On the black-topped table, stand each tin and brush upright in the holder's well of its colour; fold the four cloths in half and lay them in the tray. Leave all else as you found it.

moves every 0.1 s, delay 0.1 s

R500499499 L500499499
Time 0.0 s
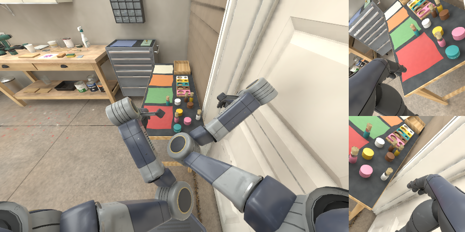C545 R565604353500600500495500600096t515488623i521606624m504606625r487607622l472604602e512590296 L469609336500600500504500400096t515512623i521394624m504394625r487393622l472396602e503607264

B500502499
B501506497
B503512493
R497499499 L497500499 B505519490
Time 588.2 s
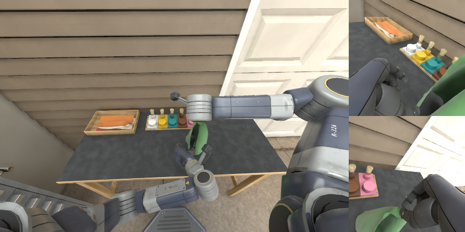C545 R534599339501599516559486580000t515541623i516556625m507545563r490543556l478542551e594544304 L519635324528564571593500464032t515487625i515422626m506457574r491460566l478461559e459631262

L505510509500496499500t500500499i500503500
L503508509500497499500t501494499i501508499m500500499r500499499l500500499
L501506507500498500500t500498500i500503500m500500499r500499500l501500500
R499499499 L500503503i500498500m500500501
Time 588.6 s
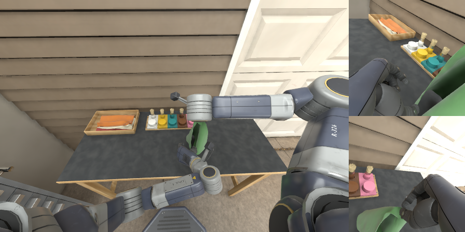C545 R534599339501599516559486580000t515540623i516556625m507545563r490543556l478542551e594544304 L521640328524564573595500469026t515483624i516427625m506457574r491460565l478461559e464630264

Lm500500501l500500501
hold
hold
hold
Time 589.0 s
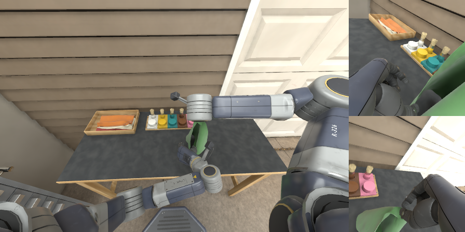C545 R534599339501599516559486580000t515541623i516556625m507545563r490543556l478542551e594544304 L521640329523564573595500470028t515483624i515424625m506457575r491459566l478461560e464629264

hold
hold
hold
hold
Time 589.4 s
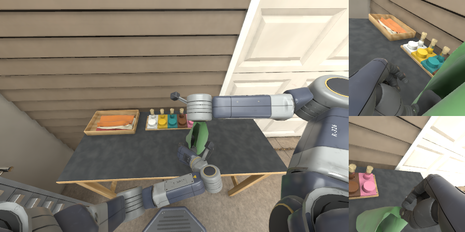C545 R534599339501599516559486580000t515541623i516556625m507545563r490543556l478542551e594544304 L521640329523564573595500470028t515483624i515424625m506457575r491459566l478461560e464629264

hold
hold
hold
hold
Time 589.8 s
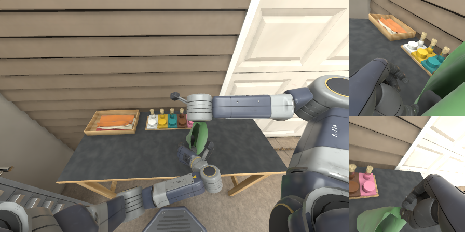C545 R534599339501599516559486580000t515540623i516556625m507545563r490543556l478542551e594544304 L521640329523564573595500470028t515483624i515424625m506457575r491459566l478461560e464629264

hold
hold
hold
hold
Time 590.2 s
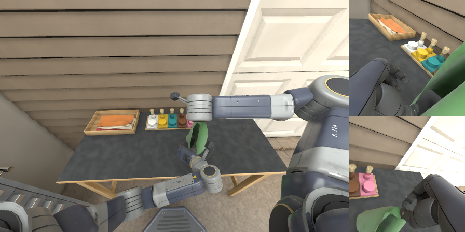C545 R534599339501599516559486580000t515540623i516556625m507545563r490543556l478542551e594544304 L521640329523564573595500470028t515483624i515424625m506457575r491459566l478461560e464629264

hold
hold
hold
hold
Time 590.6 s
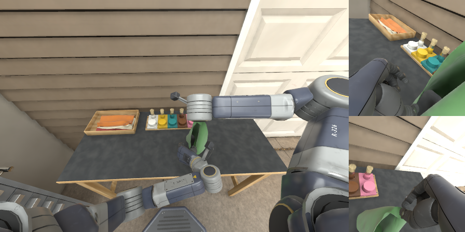C545 R534599339501599516559486580000t515540623i516556625m507545563r490543556l478542551e594544304 L521640329523564573595500470028t515483624i515424625m506457575r491459566l478461560e464629264

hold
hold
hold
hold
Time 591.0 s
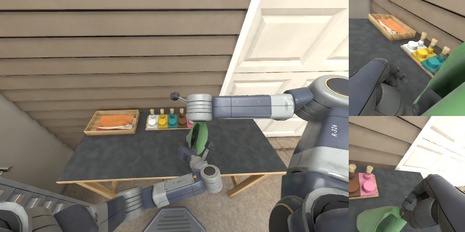C545 R534599339501599516559486580000t515540623i516556625m507545563r490543556l478542551e594544304 L521640329523564573595500470028t515483624i515424625m506457575r491459566l478461560e464629264

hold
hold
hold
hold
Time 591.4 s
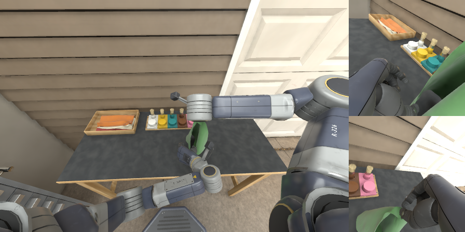C545 R534599339501599516559486580000t515540623i516556625m507545563r490543556l478542551e594544304 L521640329523564573595500470028t515483624i515424625m506457575r491459566l478461560e464629264

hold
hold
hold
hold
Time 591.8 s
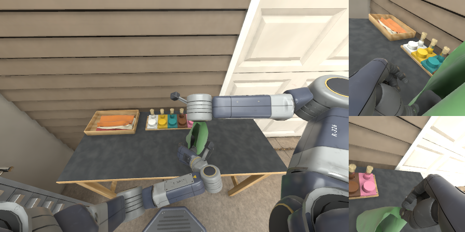C545 R534599339501599516559486580000t515540623i516556625m507545563r490543556l478542551e594544304 L521640329523564573595500470028t515483624i515424625m506457575r491459566l478461560e464629264

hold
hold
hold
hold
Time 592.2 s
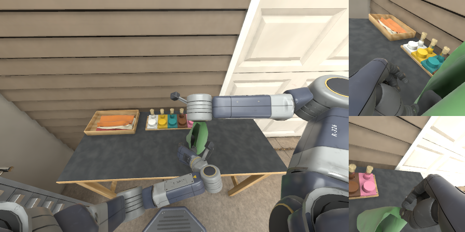C545 R534599339501599516559486580000t515540623i516556625m507545563r490543556l478542551e594544304 L521640329523564573595500470028t515483624i515424625m506457575r491459566l478461560e464629264

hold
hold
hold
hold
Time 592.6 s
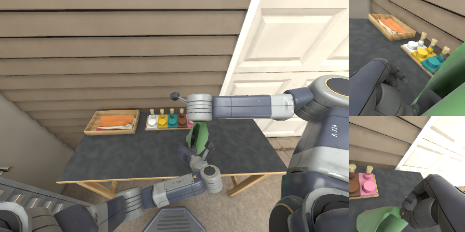C545 R534599339501599516559486580000t515540623i516556625m507545563r490543556l478542551e594544304 L521640329523564573595500470028t515483624i515424625m506457575r491459566l478461560e464629264

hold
L500502502
L501505505
L502506508
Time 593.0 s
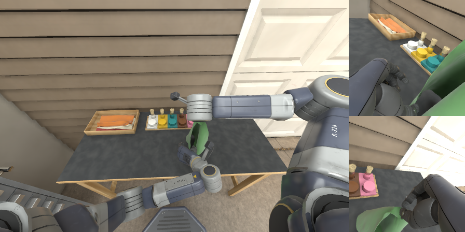C545 R534599339501599516559486580000t515540623i516556625m507545563r490543556l478542551e594544304 L522641330523564573595500470028t515483624i515424625m506457575r491459566l478461560e465629264

L503507510
L503508510
L503508509
L502508509
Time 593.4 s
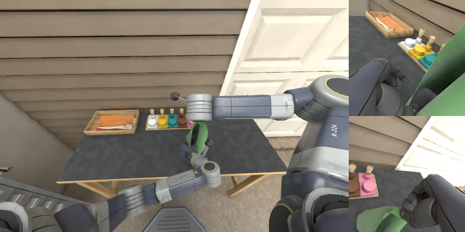C545 R534599339501599516559486580000t515540623i516556625m507545563r490543556l478542551e594544304 L523645334523564573595500470028t515483624i515424625m506457575r491459566l478461560e465628266

L502508509
L501506507
L501504505
L500502503
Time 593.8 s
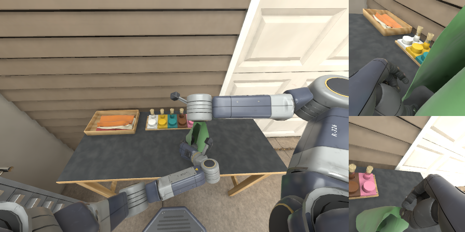C545 R534599339501599516559486580000t515540623i516556625m507545563r490543556l478542551e594544304 L524648338523564573595500470028t515483624i515424625m506457575r491459566l478461560e467628267

hold
hold
hold
hold
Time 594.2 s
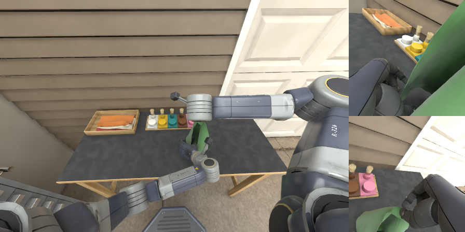C545 R534599339501599516559486580000t515540623i516556625m507545563r490543556l478542551e594544304 L524648339523564573595500470028t515483624i515424625m506457575r491459566l478461560e467627267

hold
hold
hold
hold
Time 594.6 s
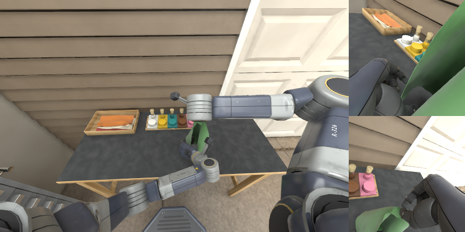C545 R534599339501599516559486580000t515540623i516556625m507545563r490543556l478542551e594544304 L524648339523564573595500470028t515483624i515424625m506457575r491459566l478461560e467627267

hold
hold
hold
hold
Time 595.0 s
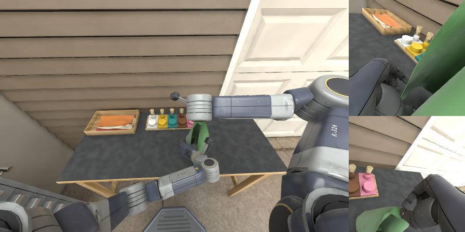C545 R534599339501599516559486580000t515540623i516556625m507545563r490543556l478542551e594544304 L524648339523564573595500470028t515483624i515424625m506457575r491459566l478461560e467627267

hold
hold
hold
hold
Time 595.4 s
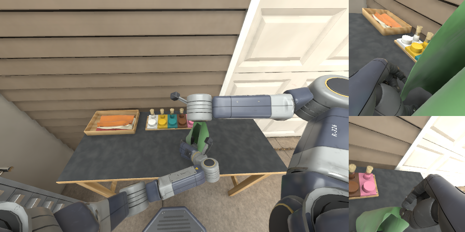C545 R534599339501599516559486580000t515540623i516556625m507545563r490543556l478542551e594544304 L524648339523564573595500470028t515483624i515424625m506457575r491459566l478461560e467627267

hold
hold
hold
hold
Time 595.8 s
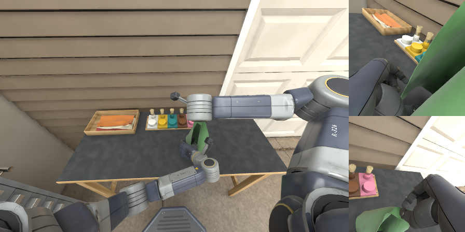C545 R534599339501599516559486580000t515540623i516556625m507545563r490543556l478542551e594544304 L524648339523564573595500470028t515483624i515424625m506457575r491459566l478461560e467627267

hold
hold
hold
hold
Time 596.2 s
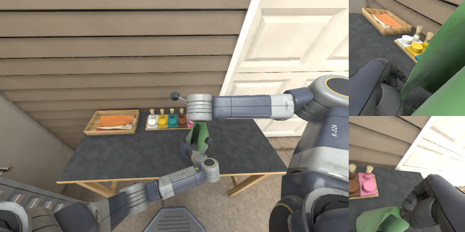C545 R534599339501599516559486580000t515540623i516556625m507545563r490543556l478542551e594544304 L524648339523564573595500470028t515483624i515424625m506457575r491459566l478461560e467627267

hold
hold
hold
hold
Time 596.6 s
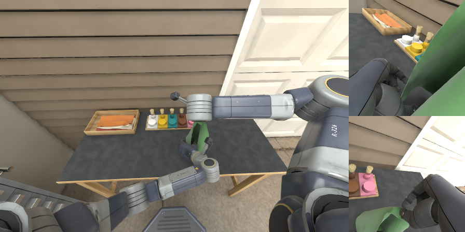C545 R534599339501599516559486580000t515540623i516556625m507545563r490543556l478542551e594544304 L524648339523564573595500470028t515483624i515424625m506457575r491459566l478461560e467627267

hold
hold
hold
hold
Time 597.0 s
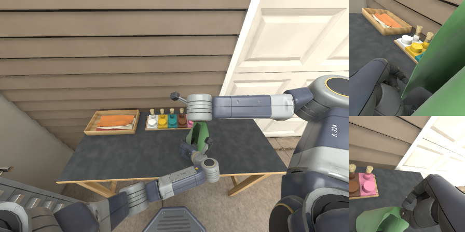C545 R534599339501599516559486580000t515540623i516556625m507545563r490543556l478542551e594544304 L524648339523564573595500470028t515483624i515424625m506457575r491459566l478461560e467627267

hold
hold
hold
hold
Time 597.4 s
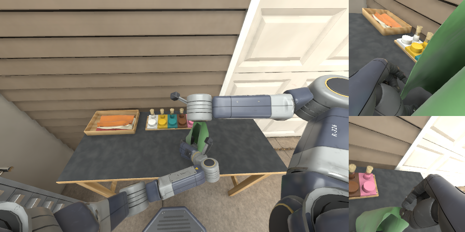C545 R534599339501599516559486580000t515540623i516556625m507545563r490543556l478542551e594544304 L524648339523564573595500470028t515483624i515424625m506457575r491459566l478461560e467627267

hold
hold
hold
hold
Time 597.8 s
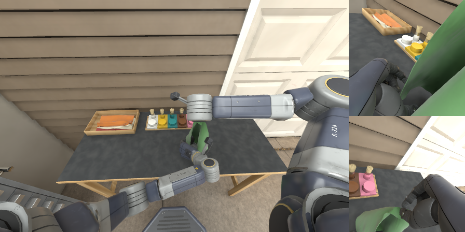C545 R534599339501599516559486580000t515540623i516556625m507545563r490543556l478542551e594544304 L524648339523564573595500470028t515483624i515424625m506457575r491459566l478461560e467627267

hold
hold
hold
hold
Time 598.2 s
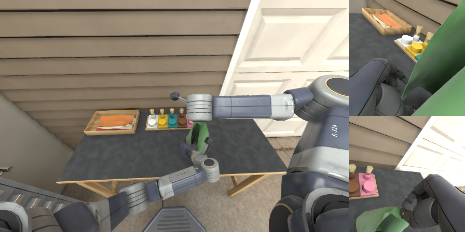C545 R534599339501599516559486580000t515540623i516556625m507545563r490543556l478542551e594544304 L524648339523564573595500470028t515483624i515424625m506457575r491459566l478461560e467627267

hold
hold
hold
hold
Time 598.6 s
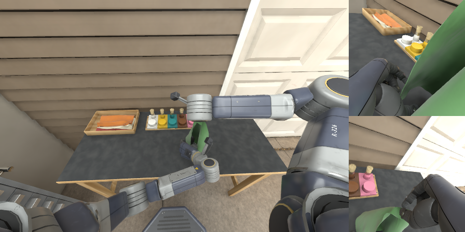C545 R534599339501599516559486580000t515540623i516556625m507545563r490543556l478542551e594544304 L524648339523564573595500470028t515483624i515424625m506457575r491459566l478461560e467627267

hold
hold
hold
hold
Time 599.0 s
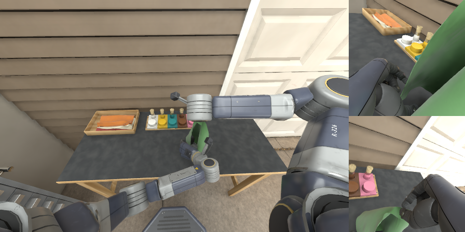C545 R534599339501599516559486580000t515540623i516556625m507545563r490543556l478542551e594544304 L524648339523564573595500470028t515483624i515424625m506457575r491459566l478461560e467627267

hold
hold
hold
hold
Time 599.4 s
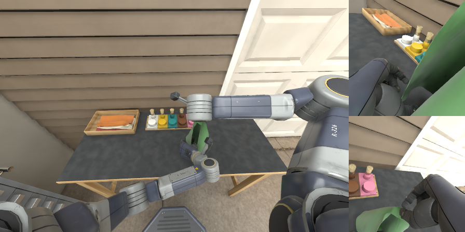C545 R534599339501599516559486580000t515540623i516556625m507545563r490543556l478542551e594544304 L524648339523564573595500470028t515483624i515424625m506457575r491459566l478461560e467627267

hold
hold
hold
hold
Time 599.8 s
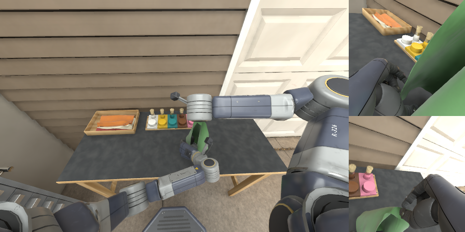C545 R534599339501599516559486580000t515540623i516556625m507545563r490543556l478542551e594544304 L524648339523564573595500470028t515483624i515424625m506457575r491459566l478461560e467627267

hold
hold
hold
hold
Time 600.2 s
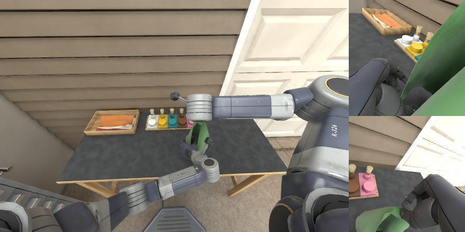C545 R534599339501599516559486580000t515540623i516556625m507545563r490543556l478542551e594544304 L524648339523564573595500470028t515483624i515424625m506457575r491459566l478461560e467627267

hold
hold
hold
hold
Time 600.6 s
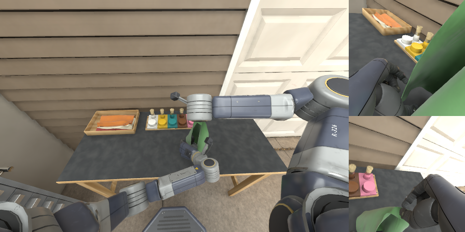C545 R534599339501599516559486580000t515540623i516556625m507545563r490543556l478542551e594544304 L524648339523564573595500470028t515483624i515424625m506457575r491459566l478461560e467627267

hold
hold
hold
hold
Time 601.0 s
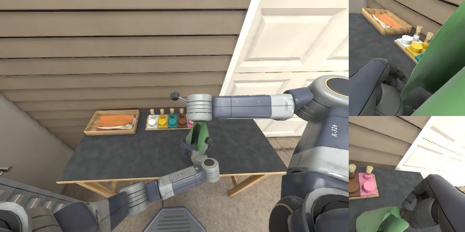C545 R534599339501599516559486580000t515540623i516556625m507545563r490543556l478542551e594544304 L524648339523564573595500470028t515483624i515424625m506457575r491459566l478461560e467627267

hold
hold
Lt500498500i500501500
L499498498t500494500i500505500
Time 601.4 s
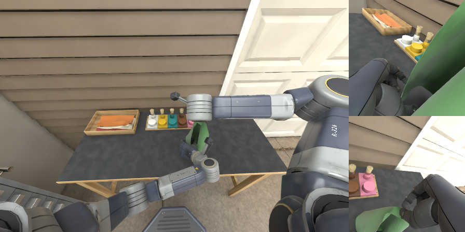C545 R534599339501599516559486580000t515540623i516556625m507545563r490543556l478542551e594544304 L524648339523564573595500470028t515483624i515424625m506457575r491459566l478461560e467627267

L498496498
L498496498t500495500i500505500
L498496498t500496500i500505500
Lt500496500i500505500
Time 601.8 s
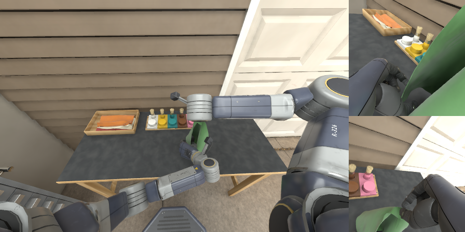C545 R534599339501599516559486580000t515540623i516556625m507545563r490543556l478542551e594544304 L524647338523564573595500469018t515476625i515430626m506457574r491459566l478461560e467628267

Lt500496500i500505500
Lt500495500i500505500
Lt500495500i500505500
Lt500495500i500506500
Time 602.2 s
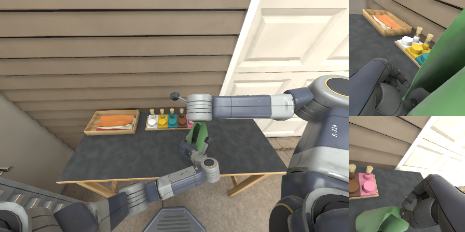C545 R534599339501599516559486580000t515540623i516556625m507545563r490543556l478542551e594544304 L524647338523564573595500470011t515472625i516435626m506457575r491459566l478461560e467628267

Lt500495500i500506500
Lt499495500i500506500
Lt500495500i501506500
Lt500495500i501506500
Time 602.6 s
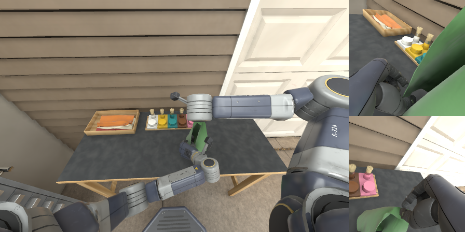C545 R534599339501599516559486580000t515540623i516556625m507545563r490543556l478542551e594544304 L524647338523564573595500470002t515466625i516442626m506457575r491459566l478461560e467628267

Lt500495500i501506500
Lt500495500i501506499
Lt500495500i501506499
Lt500493499i501506498
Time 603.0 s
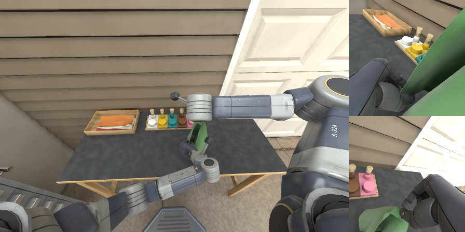C545 R534599339501599516559486580000t515540623i516556625m507545563r490543556l478542551e594544304 L524647338523564573595500470000t515462625i517446626m506457575r491459566l478461560e467628267

Lt500492499
Lt500493498i500506498
Lt501486495i502512496m500500497r499500498l501499498
Lt502480493i503517494r499500497
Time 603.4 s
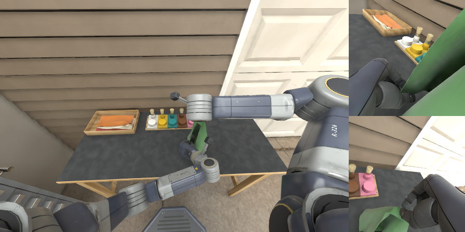C545 R534599339501599516559486580000t515540623i516556625m507545563r490543556l478542551e594544304 L524647338523564573595500470000t515462626i517448626m506457574r491459566l478461560e467628267

Li503517493m500500497l501500497
Li500517493m500500497r500500497l501500498
Lt501481493m500500497r500500497l501500498
Lm500500497l500500498
